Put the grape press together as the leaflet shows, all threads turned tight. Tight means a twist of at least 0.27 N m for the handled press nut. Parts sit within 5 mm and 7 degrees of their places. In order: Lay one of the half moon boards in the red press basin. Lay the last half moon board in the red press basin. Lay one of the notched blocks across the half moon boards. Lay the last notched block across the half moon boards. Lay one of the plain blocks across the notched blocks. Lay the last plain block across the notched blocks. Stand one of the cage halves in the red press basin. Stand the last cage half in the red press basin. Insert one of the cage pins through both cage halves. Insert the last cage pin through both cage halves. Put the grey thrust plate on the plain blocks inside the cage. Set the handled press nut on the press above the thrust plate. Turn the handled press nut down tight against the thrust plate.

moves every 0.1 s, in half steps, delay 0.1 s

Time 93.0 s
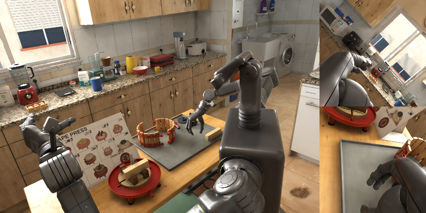C524 R539668532503598478401500487035t515522624i523572626m507572625r490540566l479539559e630595528 L417565398501498600599516500096t515512623i521394624m504394625r487393622l472396602e471641329

R562516554481546500500
R562516554482548502500
R562516554482548504500
R563516552482546504500e535516468
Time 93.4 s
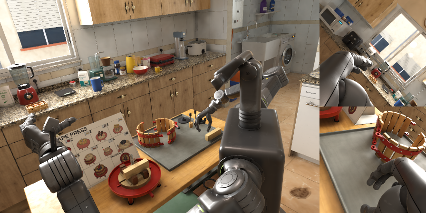C524 R553672544491593465403500525035t515522624i523572626m507572625r490540566l479539559e638593521 L417565398501498600599516500096t515512623i521394624m504394625r487393622l472396602e471641329

R563516552483546506500e539532467
R563516552484546508500e543546461
R563516552484546510500e542552457
R561518550486546509500e533554462
